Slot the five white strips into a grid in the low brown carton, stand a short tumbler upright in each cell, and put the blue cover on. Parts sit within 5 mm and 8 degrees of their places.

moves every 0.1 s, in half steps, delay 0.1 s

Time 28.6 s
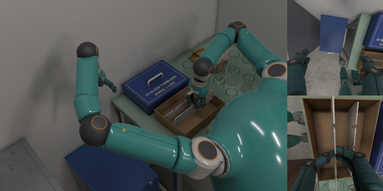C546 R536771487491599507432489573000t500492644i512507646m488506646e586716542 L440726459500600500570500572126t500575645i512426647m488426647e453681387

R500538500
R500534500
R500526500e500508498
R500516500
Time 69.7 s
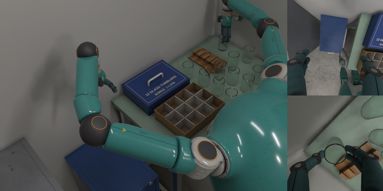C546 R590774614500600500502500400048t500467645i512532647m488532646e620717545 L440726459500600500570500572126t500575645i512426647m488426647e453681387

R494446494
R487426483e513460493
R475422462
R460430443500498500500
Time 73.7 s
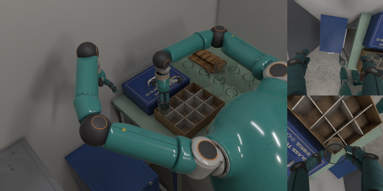C546 R502766490500600499511499401048t500467645i512532647m488532646e564713532 L440726459500600500570500572126t500575645i512426647m488426647e453681387

R500536498
R500522498
R500510500
hold
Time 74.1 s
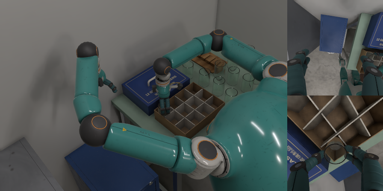C546 R502774489500600499511499401048t500467645i512532647m488532646e564718532 L440726459500600500570500572126t500575645i512426647m488426647e453681387

hold
hold
Rt500505499i500496499m500496499
Rt500499500i500499500m500499500
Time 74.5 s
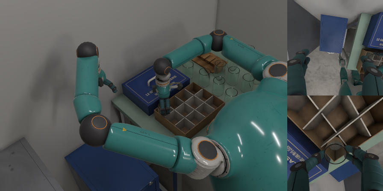C546 R502774489499600499511499401048t500467645i512532647m488532646e564718532 L440726459500600500570500572126t500575645i512426647m488426647e453681387

Rt500498500i500502500m500501500
Rt500497500i500503500m500503500
Rt500497500i500504500m500504500
Rt500496500i500505500m500505500
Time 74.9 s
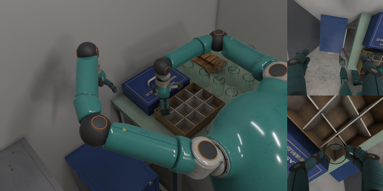C546 R502774489499600499511499401053t500464645i512534647m488535646e564718532 L440726459500600500570500572126t500575645i512426647m488426647e453681387

hold
hold
hold
hold
R500494500e500488500
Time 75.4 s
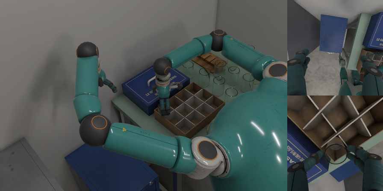C546 R502774489499600499511499401060t500461645i512538647m488538646e564718532 L440726459500600500570500572126t500575645i512426647m488426647e453681387

R500484500
R502472500t500497500i500502500m500502500
R504468500
R511472511i500502500
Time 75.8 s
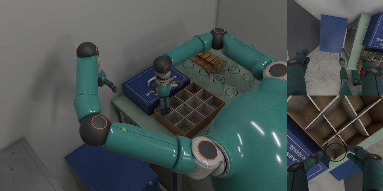C546 R502769489499600499511499401062t500460645i512539647m488539646e564714532 L440726459500600500570500572126t500575645i512426647m488426647e453680387

R526480528
R543488547
R559494563
R569498569
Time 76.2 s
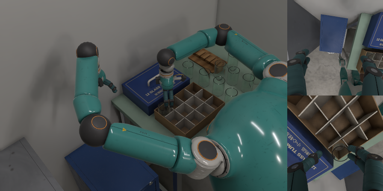C546 R508765495499600499511499401065t500458645i512540647m488540646e571713536 L440726459500600500570500572126t500575645i512426647m488426647e453680387

R571500572
R571500574e592488525
R571500574502500498500
R571500574
